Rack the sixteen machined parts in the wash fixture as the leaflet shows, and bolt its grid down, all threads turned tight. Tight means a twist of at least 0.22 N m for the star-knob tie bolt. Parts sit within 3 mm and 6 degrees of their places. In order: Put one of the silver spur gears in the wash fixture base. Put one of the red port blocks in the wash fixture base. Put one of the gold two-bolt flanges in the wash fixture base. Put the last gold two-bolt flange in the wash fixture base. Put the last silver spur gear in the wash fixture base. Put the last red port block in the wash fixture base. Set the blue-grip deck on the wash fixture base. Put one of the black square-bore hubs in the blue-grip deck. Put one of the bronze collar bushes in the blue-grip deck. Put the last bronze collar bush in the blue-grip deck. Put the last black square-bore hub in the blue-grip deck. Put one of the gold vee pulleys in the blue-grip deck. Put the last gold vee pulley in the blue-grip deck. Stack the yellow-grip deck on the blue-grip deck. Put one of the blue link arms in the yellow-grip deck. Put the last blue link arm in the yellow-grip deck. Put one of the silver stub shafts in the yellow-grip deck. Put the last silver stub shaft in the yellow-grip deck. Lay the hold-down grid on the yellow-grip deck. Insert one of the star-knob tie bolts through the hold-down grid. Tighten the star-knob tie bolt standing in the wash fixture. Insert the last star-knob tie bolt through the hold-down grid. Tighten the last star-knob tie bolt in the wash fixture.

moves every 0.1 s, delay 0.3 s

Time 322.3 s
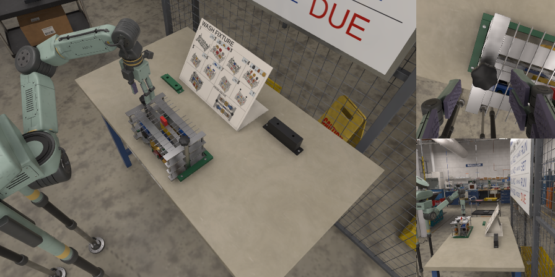C555 R439688434500600500584500445059e355659440

R478499475e482500493
R489500487
R496501496
hold
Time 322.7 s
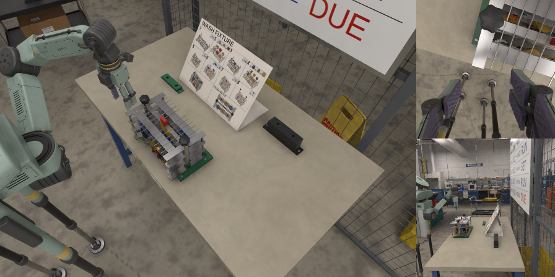C555 R425681419501600501583500445059e344657435

hold
hold
hold
hold
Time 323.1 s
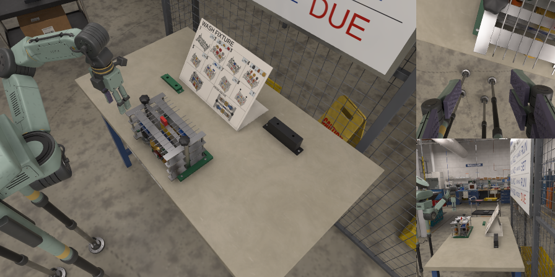C555 R422681415500600500583500445059e342657434

hold
hold
hold
hold
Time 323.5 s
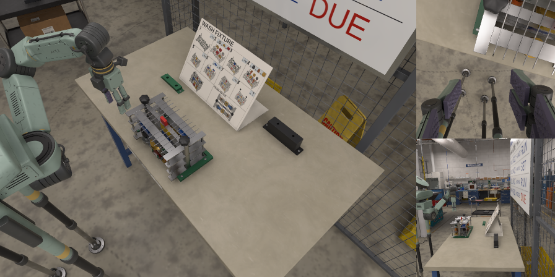C555 R422681416500600500583500445059e342657434

hold
hold
hold
hold
